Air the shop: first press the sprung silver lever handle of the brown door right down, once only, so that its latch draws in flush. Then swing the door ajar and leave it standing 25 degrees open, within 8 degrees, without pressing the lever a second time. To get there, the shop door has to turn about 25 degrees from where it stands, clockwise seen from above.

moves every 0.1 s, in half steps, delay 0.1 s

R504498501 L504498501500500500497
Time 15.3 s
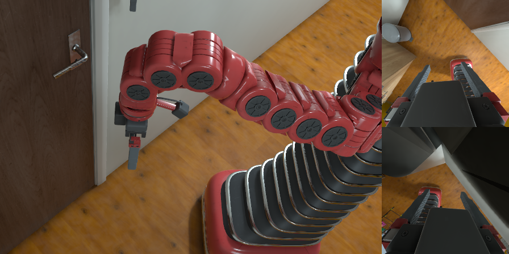C555 R494719507500600500496500600080e543652516 L503705372500600500496500600080e552643369

R507498498 L492500514503496505500
R510498495 L475506534510490509492
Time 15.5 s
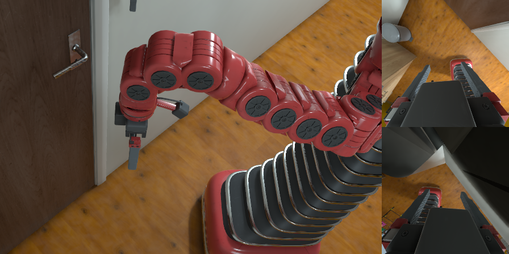C555 R495719507500600500496500600080e543652516 L503705372500600500496500600080e552643369

R512498487 L455512559516484515500
R516498482 L439518582523476522496
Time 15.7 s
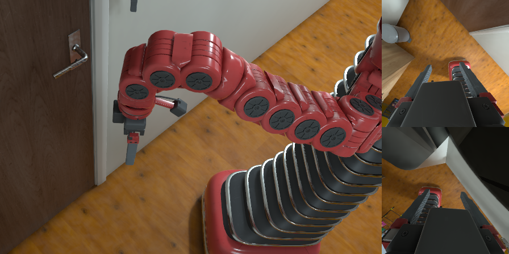C555 R495719506500600500496500600080e544652515 L499706376496600504492495600072e551645370

R519498479 L432522594526472525500
R521496479 L430524600529470528495
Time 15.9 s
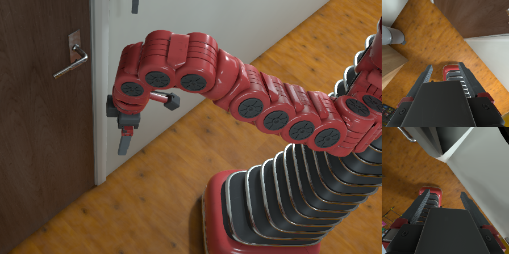C555 R497719504500600500496500600080e545653515 L493708384489599511484488598068e549648371

R518496481 L432524600530468526500
R515498486 L432522600529468528495
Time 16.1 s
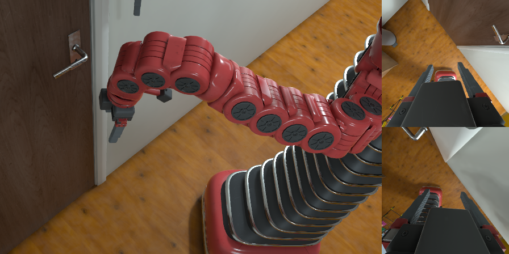C555 R498719502500600500496500600080e546654514 L487710392480596517477478595063e549653373

R511500491 L434520601529468528500
R507500496 L434516601529468530495
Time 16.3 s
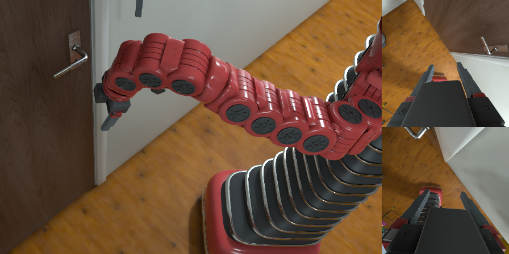C555 R499719501500600500496500600080e547654514 L481713401471593523470469590058e549658376

R504498499e498500499 L439514605531470530500e501604565
L443512604531470530497e500628588
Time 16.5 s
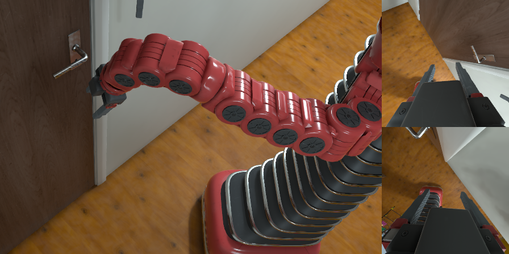C555 R499719501500600500496500600080e547654514 L475714410463589527465459585053e549663380

L443512604531466530500e502640616
L446518603531464528500e510630631
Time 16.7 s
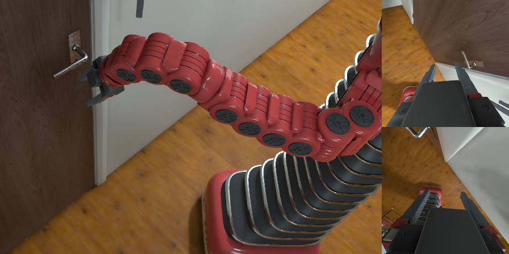C555 R499719501500600500496500600080e547655514 L470715419452582531462449577050e549675389

R502498501 L455516599527464527500e516610641
L465516596525464528500e527602646
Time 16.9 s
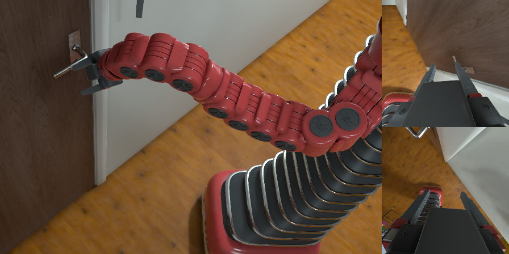C555 R499719501500600500496500600080e547655514 L465716427443576533459440568050e550684400

L473518594524464530500e538596643
L484518593522464530500e550584637
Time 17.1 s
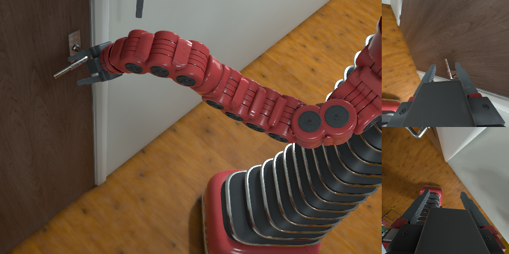C555 R499719501500600500496500600080e547655514 L462717435434568532457431559050e553692413

L493516590522464530500e558582631
L505516587520464529500e564582626
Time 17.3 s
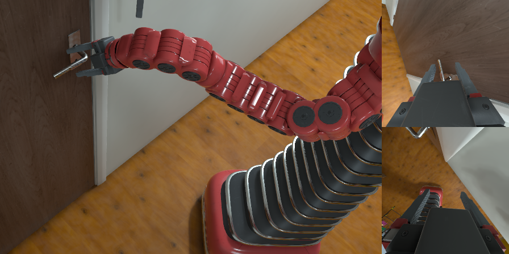C555 R499719501500600500496500600080e547655514 L461719443426561529458424550050e557698424

L515512576518468529500
L519506560515474526500
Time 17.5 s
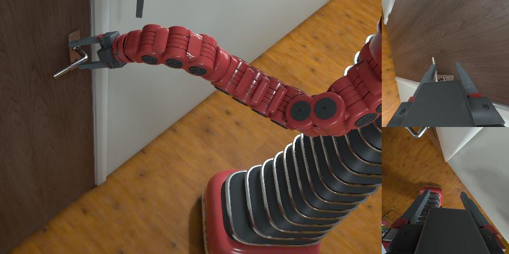C555 R499719501500600500496500600080e547655514 L462720450419553525460418541050e563705433

L516500536511484518500
L512498516505490510500
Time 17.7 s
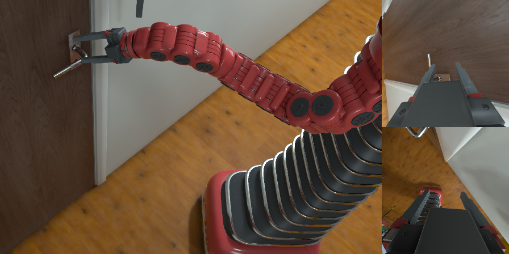C555 R499719501500600500496500600080e547655514 L463720455414547522463414535050e568709439

L505500504
hold
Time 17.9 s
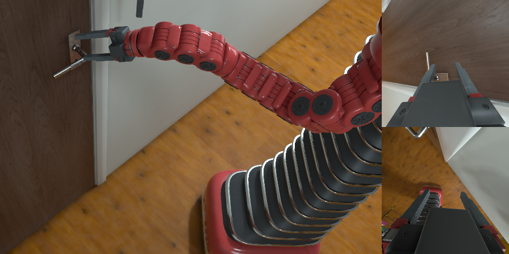C555 R499719501500600500496500600080e547655514 L464720455413545521463413534050e569709441

hold
hold
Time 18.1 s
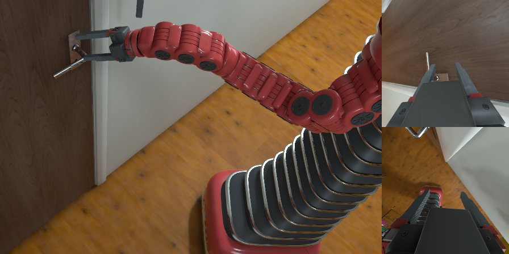C555 R499719501500600500496500600080e547655514 L464721455413545521463413534050e569710441

hold
R503496497
R506494495 L505494497
hold
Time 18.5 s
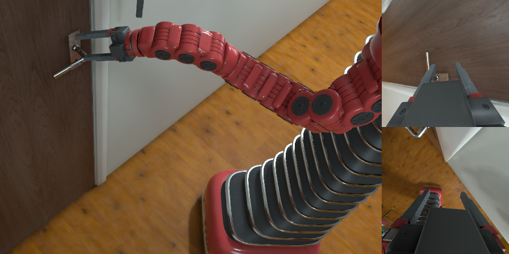C555 R499719501500600500496500600080e547655514 L464721455413545521463413534050e569710441

hold
hold
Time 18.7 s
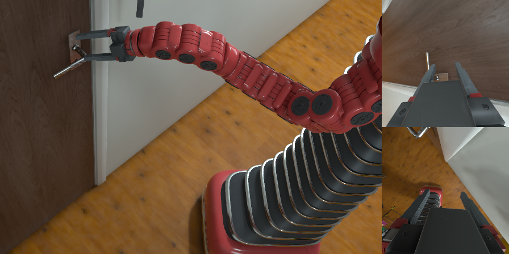C555 R500719501500600500496500600080e547655514 L464720455413545521463413534050e569710441

hold
R502500499 L503500497
R503512497 L503512497
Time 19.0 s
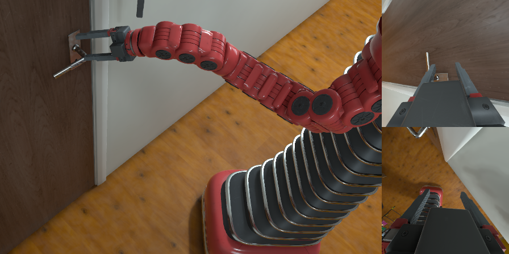C555 R500719501500600500496500600080e547655514 L464720455413545521463413534050e569710441

R503528497e498520499 L503528497e498528493
R502548499e498540499 L502546499e495546494
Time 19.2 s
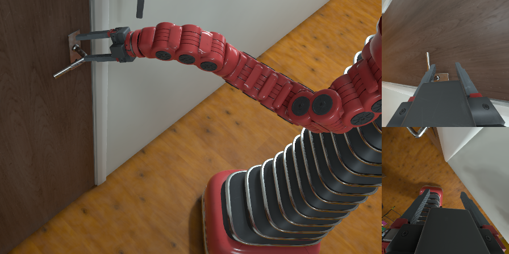C555 R500721501500600500496500600080e547656514 L464722455413545521463414534050e570711441

R502556499e498554499 L501556498e495558494
R502558499e498558499 L501558498e495560494
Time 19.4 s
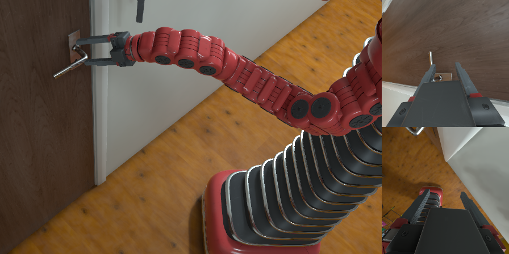C555 R500726501500600500496500600080e547661514 L464727455413545521463414534050e570716441

R502554499e496556499 L501554498e497558495
R502554499e496556499 L503552497e495558496
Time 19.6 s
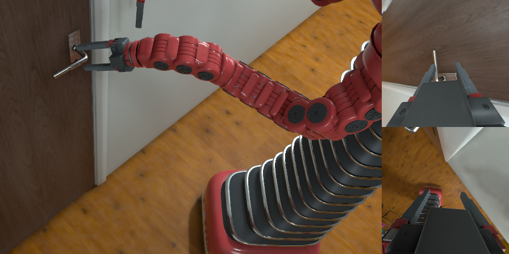C555 R500731501500600500496500600080e547666514 L464733455413545521463414534050e570721441

R502552499e496556499 L502550499e495558496
R502550499e496556499 L502550499e495556496
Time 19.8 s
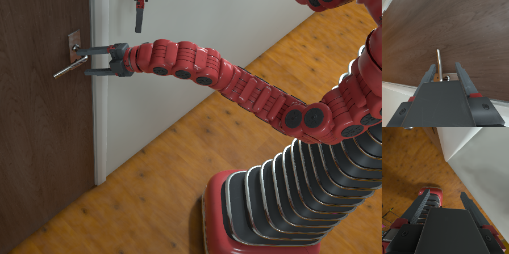C555 R500736501500600500496500600080e547671514 L464737455413545521463413534050e570726441

R502540499e496548499 L502540499e492550498
R502524499 L502524499
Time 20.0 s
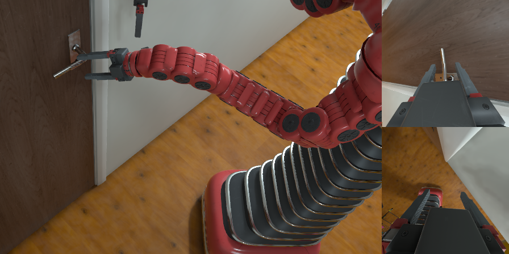C555 R500740501500600500496500600080e547675514 L464742455413545521463414534050e570730441

hold
hold
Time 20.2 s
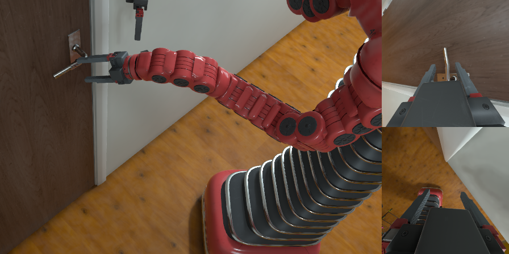C555 R499742501500600500496500600080e547677514 L464743455413545521463413534050e569732441

hold
hold
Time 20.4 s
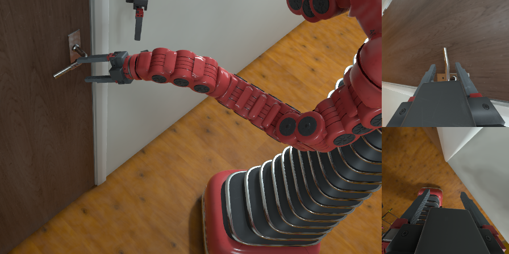C555 R500742501500600500496500600080e547677514 L464743455413545521463413534050e569732441

hold
L475510505
L448522511
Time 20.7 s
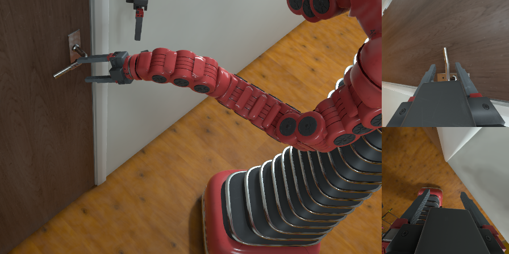C555 R500742501500600500496500600080e547677514 L464743455413545521463413534050e569732440

L427532513
L423536514502500501500
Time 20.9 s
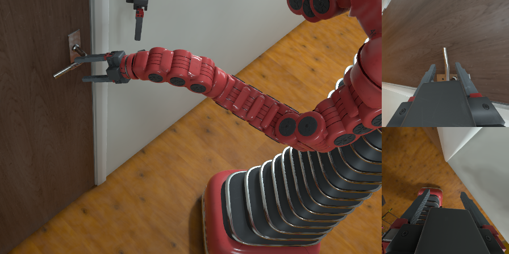C555 R500742501500600500496500600080e547677514 L458746457413545520463414535050e563732437

L436530510
L454522507502500501460
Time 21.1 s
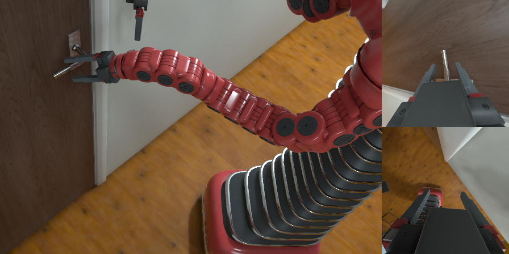C555 R500742501500600500496500600080e547677514 L451749458413545520463414535050e557731433

L475514501502500501460
L485502500502500501460
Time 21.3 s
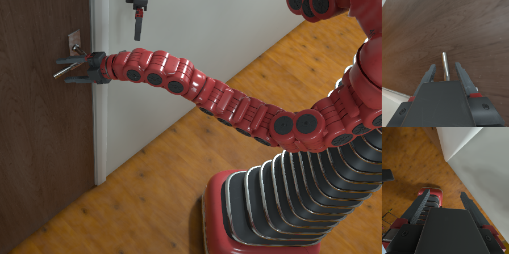C555 R499742501500600500496500600080e547677514 L447751459413545520463414534040e554730432

L496502499502502501467
hold
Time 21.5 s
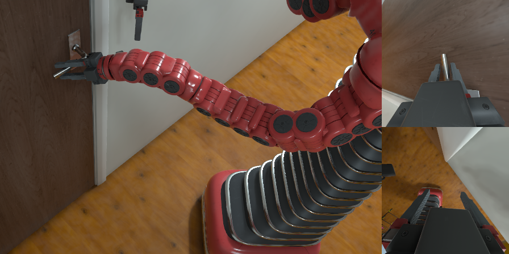C555 R500742501500600500496500600080e547677514 L446751459413545520463414534017e553730431

hold
hold
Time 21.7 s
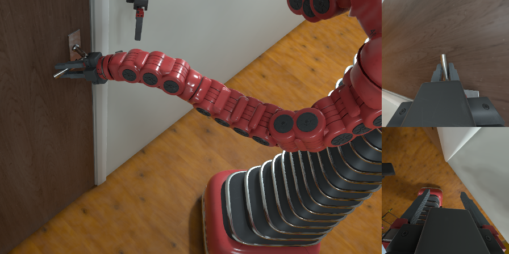C555 R500742501500600500496500600080e547677514 L446751459413545520463413534017e553730431

hold
hold
L502512501509502492500
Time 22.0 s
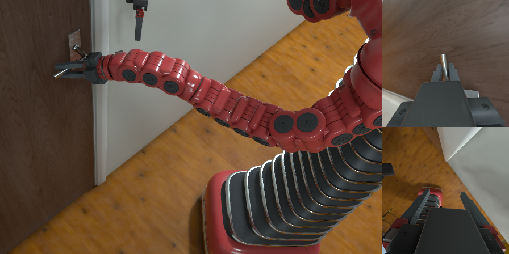C555 R500742501500600500496500600080e547677514 L446751459413545520463413533017e553730431

L504522501520500483500
L505532504528502475500
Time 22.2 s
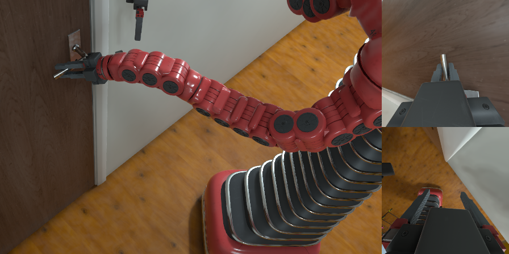C555 R500742501500600500496500600080e547677514 L446752459415548522459414529017e552728429

L509538505534502471500
L510538509535502469500
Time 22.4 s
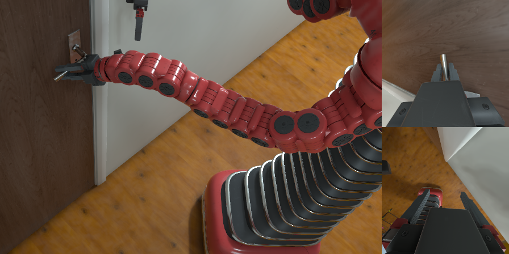C555 R500742501500600500496500600080e547677514 L447755460419552527452415521017e549726426

L513540512537502467500
L515540513535502467500
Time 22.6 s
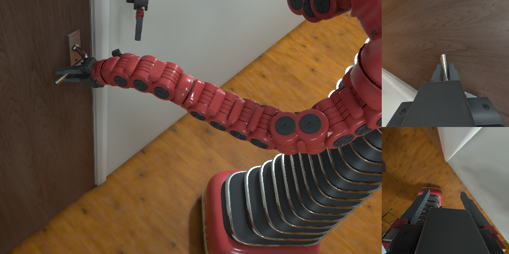C555 R500741501500600500496500600080e547677514 L447758461425557533444418512017e546723422

L516538515535502467500
L520538517535502467500
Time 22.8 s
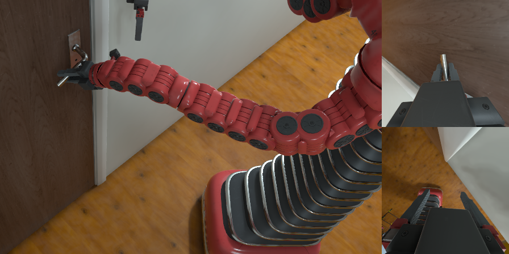C555 R500742501500600500496500600080e547677514 L449762462431560540436423504018e543720418

L520532517535500469500
L518528516532500472500
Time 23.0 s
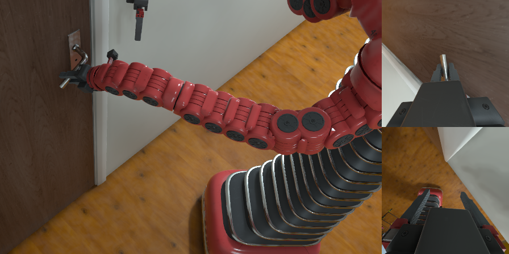C555 R500742501500600500496500600080e547677514 L450764463437562547428430496017e541718415

L514520515523500480500
L514516508512502487500
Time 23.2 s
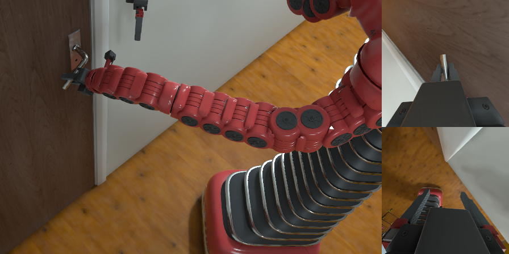C555 R500742501500600500496500600080e547677514 L451765464441563551424436490016e538717413

L518516503
L526516491501506498500
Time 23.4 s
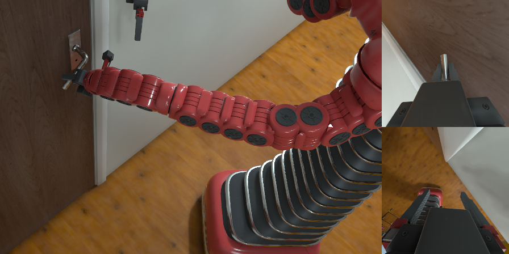C555 R500742501500600500496500600080e547677514 L451765464442562553422438489016e539717413

L536516479501508498500
R502496501 L548516466501512498500
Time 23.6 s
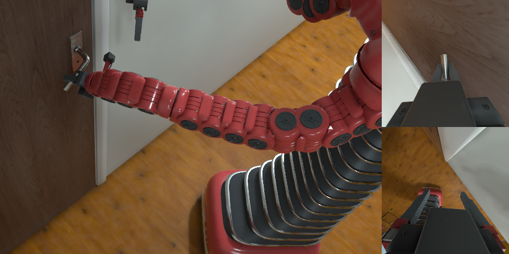C555 R500742501500600500496500600080e547677514 L453765461443562554422438490016e541721411

R502496499 L558514453498516499500
L562510440492518506500
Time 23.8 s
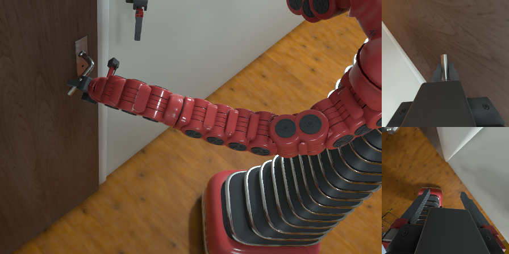C555 R499742501500600500496500600080e547677514 L458765456445562556422438492016e545728408

L560504428485520514500
L553496422478522525500
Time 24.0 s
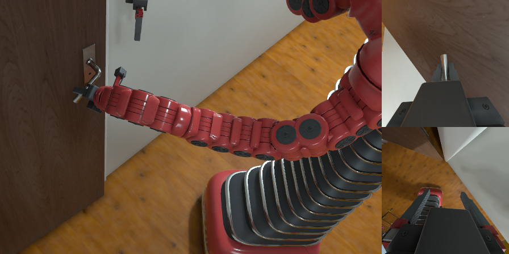C555 R500742500500600500496500600080e547677514 L464765449446563557423436498016e549733406

L547488414474522532500
L542482410472522536500
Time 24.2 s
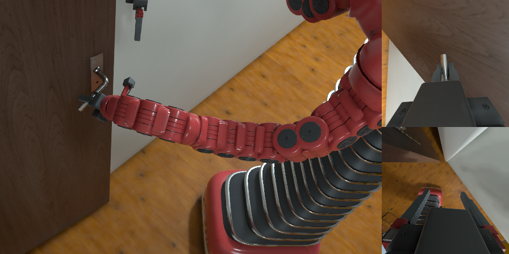C555 R499742501500600500496500600080e547677514 L468763441445562556429430507017e554736404

L539480412474522536500
L538478411476522537500
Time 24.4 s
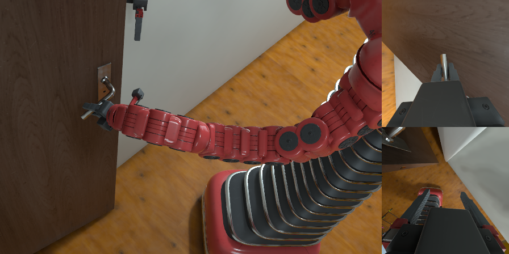C555 R500742501500600500496500600080e547677514 L472761432442561554437424517017e557739400

L536478409478522539500
R504498501 L536476409478522539500
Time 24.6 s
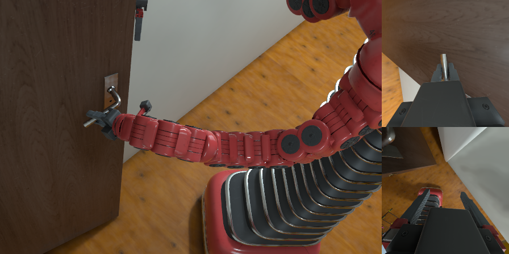C555 R500742501500600500496500600080e547677514 L475759424439558554446420525017e560741396

L535474406477522541500
L531472413477520541500
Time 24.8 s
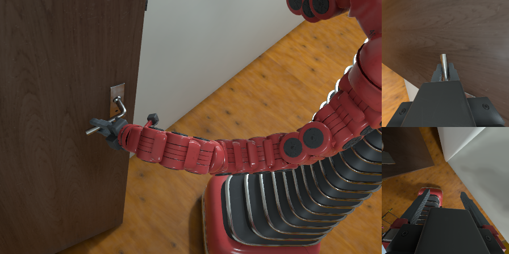C555 R500742501500600500496500600080e547677514 L478756416436554555457416533017e563743390

L526470422479516542500
L521474437483512535500
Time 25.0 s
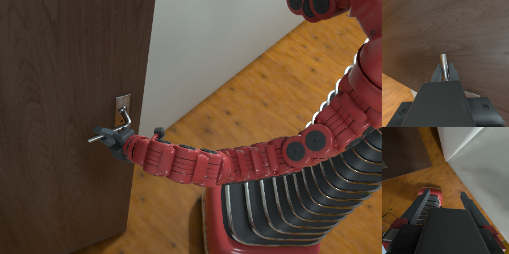C555 R500742501500600500496500600080e547677514 L480754408433550555468414540017e566744385

L516482455487510528500
L509490476
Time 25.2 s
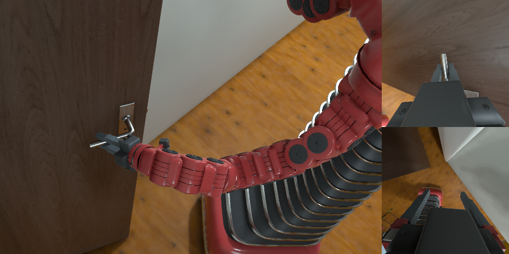C555 R500742501500600500496500600080e547677514 L481752403431546555477413544017e568745381

hold
hold
